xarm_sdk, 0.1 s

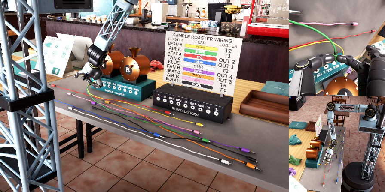R 540 362 84, 27 55 -79, -20 83 51, 4, tips 0 -19 159, 30 96 176, 0 8 161, -30 96 176. Base. Camera -430 -819 586, 73 58 -36, 62 -78 3
arm.set_servo_cartesian([540.2, 362.0, 83.9, 146.9, 19.4, -178.9])
arm.set_gripper_position(20)
arm.move_thumb(0.0, -18.6, 158.6)
arm.move_index(30.3, 95.8, 175.5)
arm.move_middle(0.0, 8.4, 161.2)
arm.move_ring(-30.3, 95.6, 175.8)
base.move(0.0, 0.0, 0.0)

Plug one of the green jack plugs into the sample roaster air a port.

arm.set_servo_cartesian([568.3, 385.9, 59.8, 144.8, 19.5, -187.1])
arm.set_gripper_position(0)
arm.move_thumb(0.0, -2.6, 148.6)
arm.move_index(30.3, 95.4, 175.7)
arm.move_middle(0.0, -15.6, 144.1)
arm.move_ring(-30.3, 96.3, 175.7)
